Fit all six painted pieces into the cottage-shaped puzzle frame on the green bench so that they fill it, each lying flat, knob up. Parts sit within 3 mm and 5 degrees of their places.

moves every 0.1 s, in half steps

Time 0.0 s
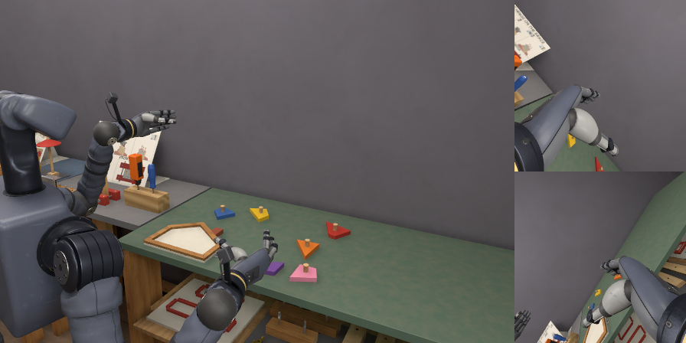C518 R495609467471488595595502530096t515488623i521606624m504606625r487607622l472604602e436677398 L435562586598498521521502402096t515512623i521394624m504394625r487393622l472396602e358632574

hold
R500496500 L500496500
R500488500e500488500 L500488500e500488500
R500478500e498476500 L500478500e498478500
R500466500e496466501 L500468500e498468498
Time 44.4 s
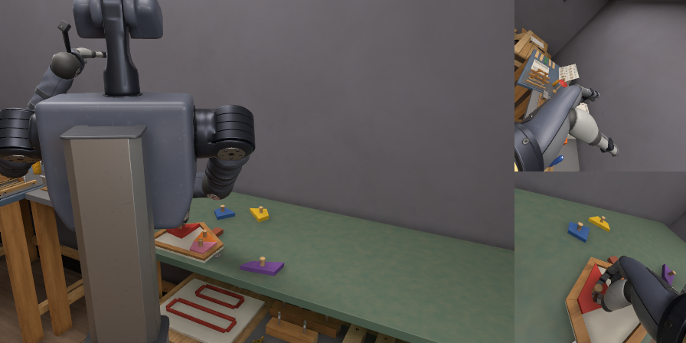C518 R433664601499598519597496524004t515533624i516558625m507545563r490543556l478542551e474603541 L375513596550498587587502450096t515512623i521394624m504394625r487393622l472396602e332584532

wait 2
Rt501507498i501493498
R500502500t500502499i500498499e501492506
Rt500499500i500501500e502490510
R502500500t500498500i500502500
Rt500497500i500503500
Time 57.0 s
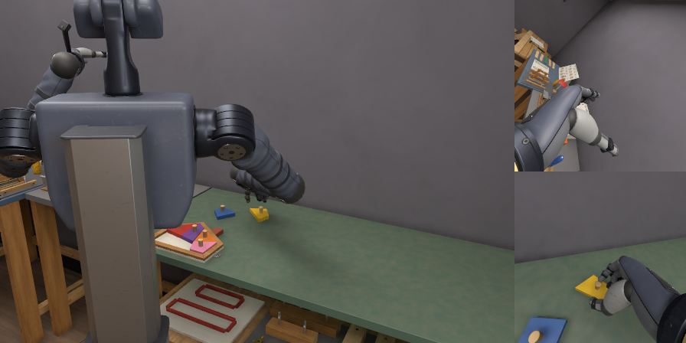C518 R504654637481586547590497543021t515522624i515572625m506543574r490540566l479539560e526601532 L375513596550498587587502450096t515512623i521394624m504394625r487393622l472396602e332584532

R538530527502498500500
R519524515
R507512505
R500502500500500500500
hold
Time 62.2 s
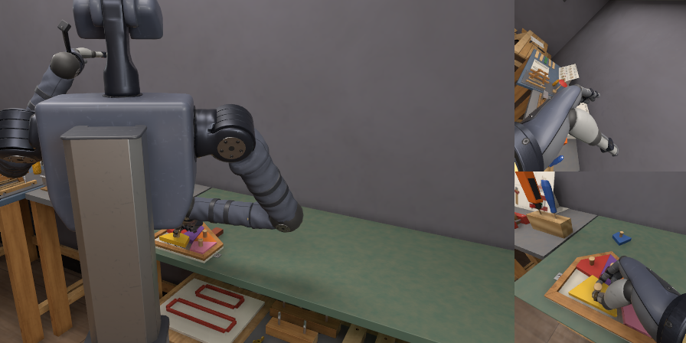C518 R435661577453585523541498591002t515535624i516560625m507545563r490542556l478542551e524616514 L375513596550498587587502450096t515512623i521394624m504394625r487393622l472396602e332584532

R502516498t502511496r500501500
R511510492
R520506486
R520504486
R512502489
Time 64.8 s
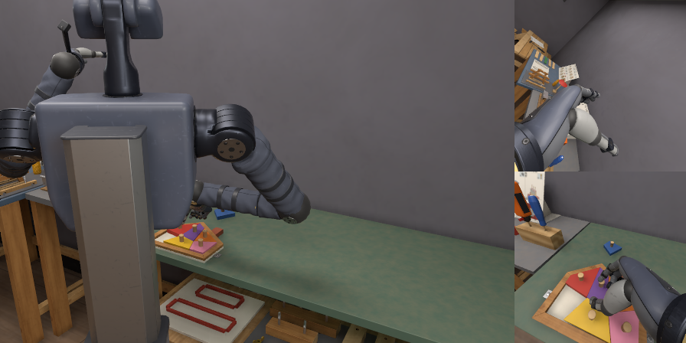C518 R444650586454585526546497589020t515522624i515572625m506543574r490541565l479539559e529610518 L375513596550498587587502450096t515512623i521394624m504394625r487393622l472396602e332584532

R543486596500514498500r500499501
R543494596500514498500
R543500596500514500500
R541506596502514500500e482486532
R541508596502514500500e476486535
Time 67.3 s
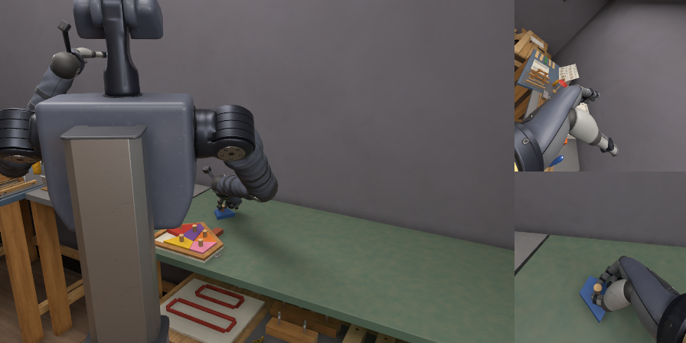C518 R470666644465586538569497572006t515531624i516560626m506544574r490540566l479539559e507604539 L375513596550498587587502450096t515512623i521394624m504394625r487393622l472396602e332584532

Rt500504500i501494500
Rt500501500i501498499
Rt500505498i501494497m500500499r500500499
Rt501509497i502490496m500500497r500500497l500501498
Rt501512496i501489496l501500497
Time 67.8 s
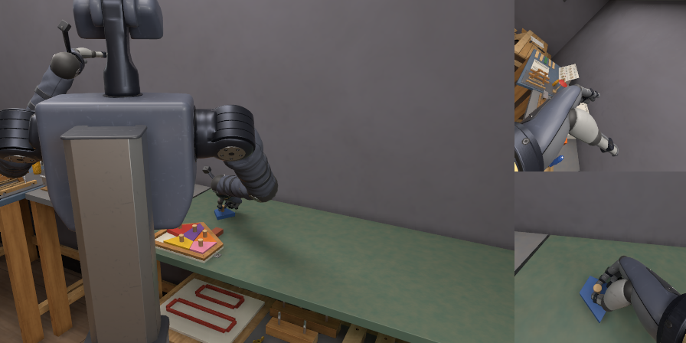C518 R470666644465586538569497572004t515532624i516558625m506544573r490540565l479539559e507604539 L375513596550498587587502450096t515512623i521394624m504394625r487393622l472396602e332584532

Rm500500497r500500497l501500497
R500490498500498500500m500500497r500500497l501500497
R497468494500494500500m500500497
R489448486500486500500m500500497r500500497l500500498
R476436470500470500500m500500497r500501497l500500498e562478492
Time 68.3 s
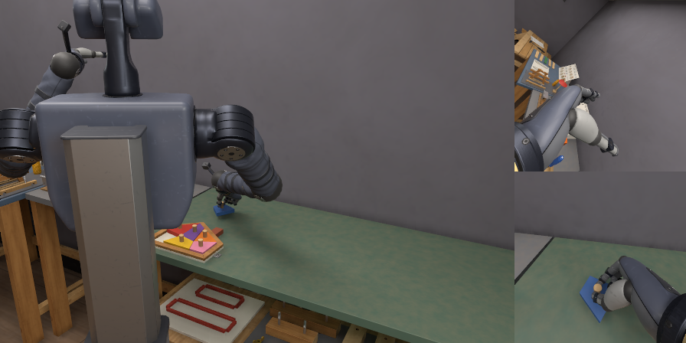C518 R469660642463586536566497575003t515533624i516558625m506544568r490540561l479539554e512603538 L375513596550498587587502450096t515512623i521394624m504394625r487393622l472396602e332584532

R465438454500454500500
R454446444500440500500m500500497r500501497l500501498
R445458437500432500500
R443468436500430500500m500500497r500501498
R443476436498430500500
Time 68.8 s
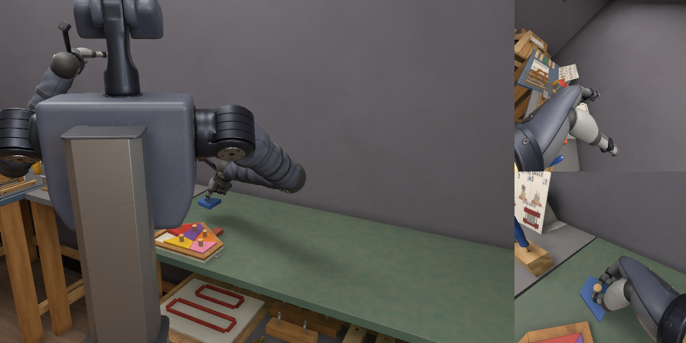C518 R456647626451586512518496598003t515533624i516558625m506544565r490541557l479540552e528595536 L375513596550498587587503450096t515512623i521394624m504394625r487393622l472396602e332584532

R441482436498428502500m500501498r499501499l500501499e525440524
R441486436498428502500e512444528
R445490437500432500500
R443494438500432500500
R439498437498430500500
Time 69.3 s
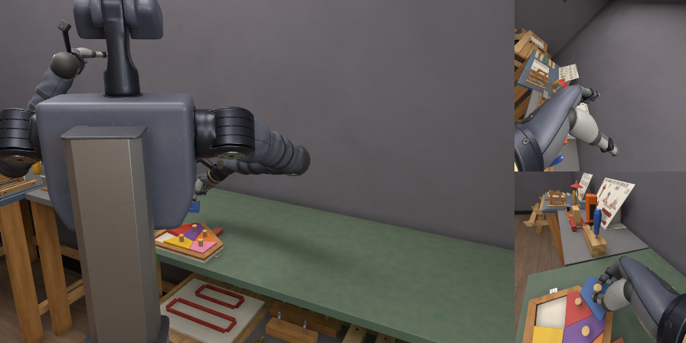C518 R440644608454586480456497590004t515533624i516558625m506546563r490542556l478541551e530585542 L375513596550498587587503450096t515512623i521394624m504394625r487393622l472396602e332584532

R437502437498428502500
R434512435498430502500
R439526439500434502500
R448544445500442500500
R462554461500458500500
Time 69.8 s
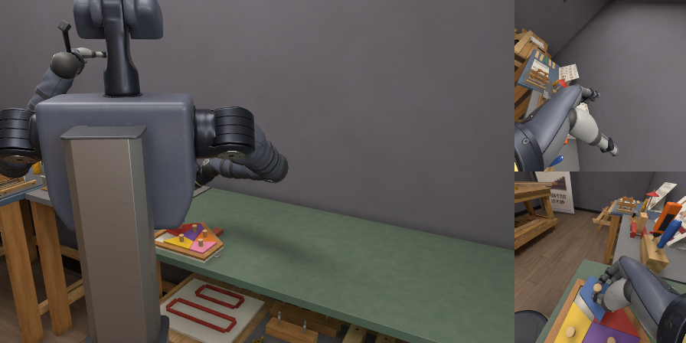C518 R425650590473586456412497547004t515533624i516558625m506546563r490542556l478541551e513592546 L375513596550498587587502450096t515512623i521394624m504394625r487393622l472396602e332584532

R479552478500476500500
R492538491
R499520496500498500500
hold
hold
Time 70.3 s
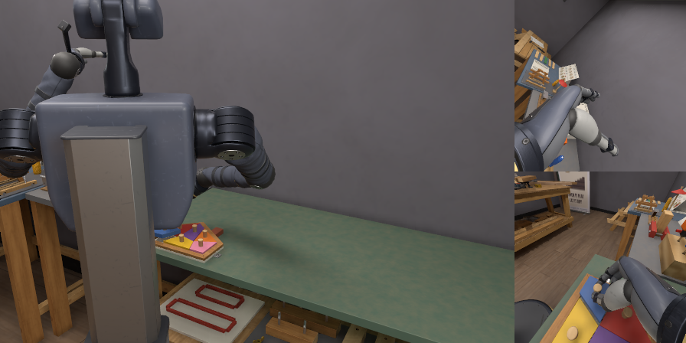C518 R422658587478585453407497537004t515533624i516558625m506546563r490542556l478541551e505596546 L375513596550498587587503450096t515512623i521394624m504394625r487393622l472396602e332584532

hold
R500502500502500500500
R502506500
R502508500
R500510500
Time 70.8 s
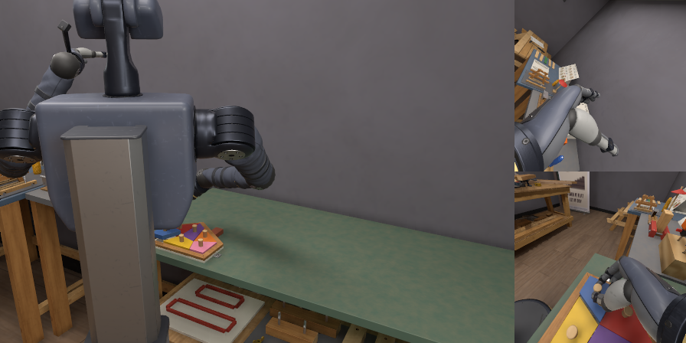C518 R422659587478586453407497537004t515533624i516558625m506546563r490542556l478541551e505597546 L375513596550498587587503450096t515512623i521394624m504394625r487393622l472396602e332584532

R500510498
R500512500
R500512500
R500514500
R500512500
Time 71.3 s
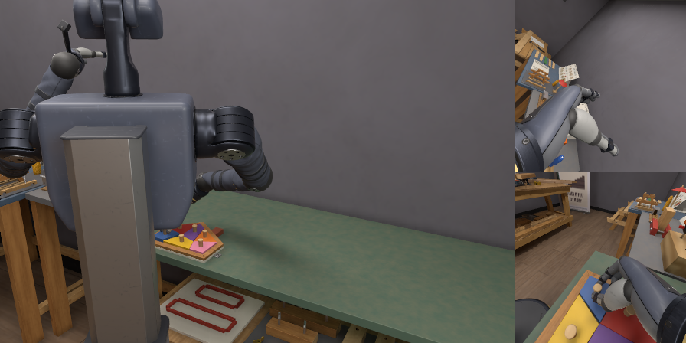C518 R422663587478586453407497537004t515533624i516558625m506546563r490542556l478541551e504598545 L375513596550498587587502450096t515512623i521394624m504394625r487393622l472396602e332584532

R500508498t502511497r500501500l500501500
hold
R500500500
hold
hold
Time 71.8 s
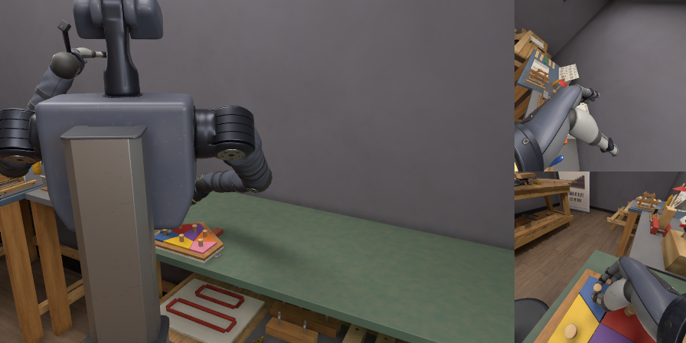C518 R422664587478586453407497537004t516533624i516558625m506546563r490543556l478542551e503599545 L375513596550498587587502450096t515512623i521394624m504394625r487393622l472396602e332584532

R500500500t501508498i501492498
R500502500t500503499i500497499
Rt500499500i500501500
R500498500t500498500i500502500
Rt500497500i499503500
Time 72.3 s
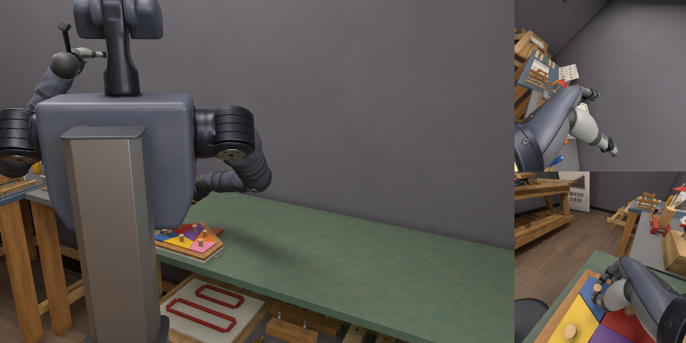C518 R422664587478586454407497537007t515531624i516560625m506545563r490543556l478542551e503599545 L375513596550498587587502450096t515512623i521394624m504394625r487393622l472396602e332584532

R500496500t500496500i499504500
Rt500488500i499513500m500498504r500499502l501498502
R500494500t500481500i500521500m500499504r500498506l500499502e505492505
R500486498t500477500i500525500m500500506r500499504l501498506e509488506
R500474498t500484500m500500506r500499503l500499503
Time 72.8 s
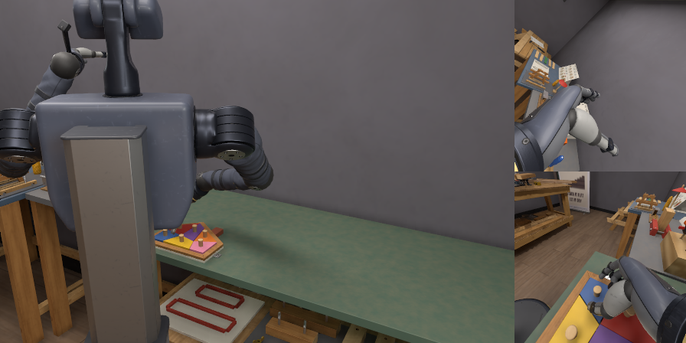C518 R422661587478586454407497537040t515509624i515584626m506544568r490541561l478540555e504597546 L375513596550498587587502450096t515512623i521394624m504394625r487393622l472396602e332584532

R503454495500504500500m500500506r500500502l501498504
R508432490500508500500m500499505l501499503
R518422476500518500500r500500502
R525424462500526500500r500500502
R532434453500532500500r500500502l500500501e599456475
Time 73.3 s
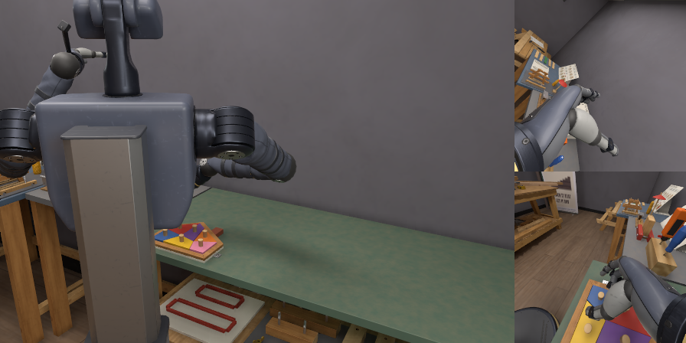C518 R426643581472586458414497551047t515504624i515589625m506543574r490541564l479539559e521590544 L375513596550498587587503450096t515512623i521394624m504394625r487393622l472396602e332584532

R533444449498536500500r500500502
R532458445498536500500
R528468448498534500500l500501501
R522478457498528502500r500499501
R516488468498520502500
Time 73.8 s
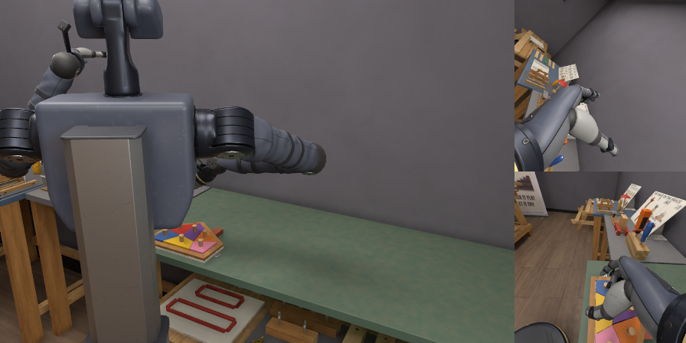C518 R433634569460586469433496574047t515504624i515589625m506543574r490540566l478539560e541581535 L375513596550498587587503450096t515512623i521394624m504394625r487393622l472396602e332584532

R509496484498510500500
R503498495
hold
R498500502500500500500
hold
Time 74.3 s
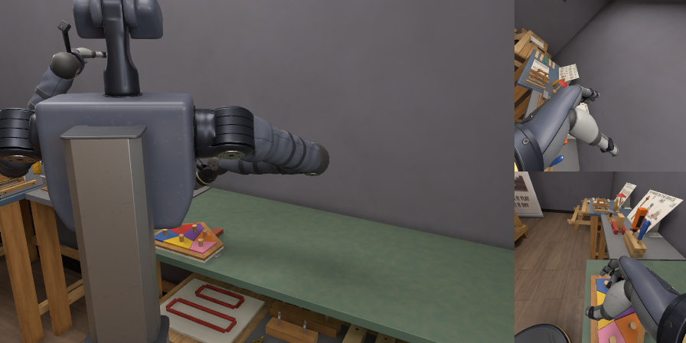C518 R434634568459586469436497576047t515504624i515589625m506543574r490540566l478539560e543581533 L375513596550498587587502450096t515512623i521394624m504394625r487393622l472396602e332584532

hold
hold
hold
hold
hold
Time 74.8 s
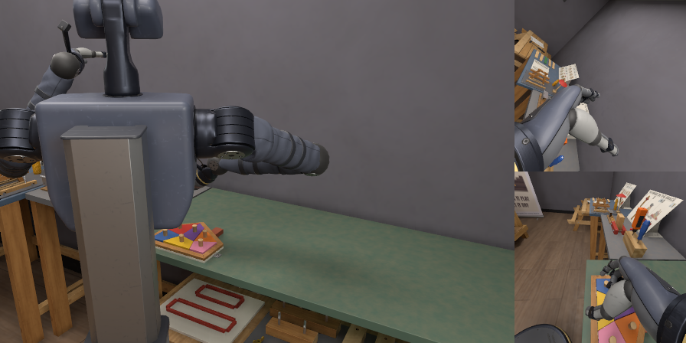C518 R434634568459586469436497576047t515504624i515589625m506543574r490540566l478539560e543581533 L375513596550498587587502450096t515512623i521394624m504394625r487393622l472396602e332584532

hold
hold
hold
hold
hold
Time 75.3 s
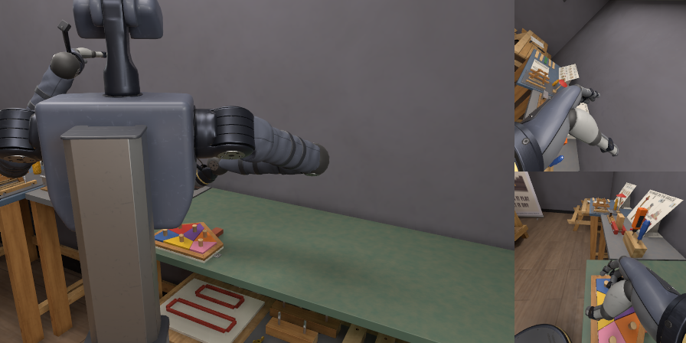C518 R434634568459586469436497576047t515504624i515589625m506543574r490540566l478539560e543581533 L375513596550498587587502450096t515512623i521394624m504394625r487393622l472396602e332584532

done
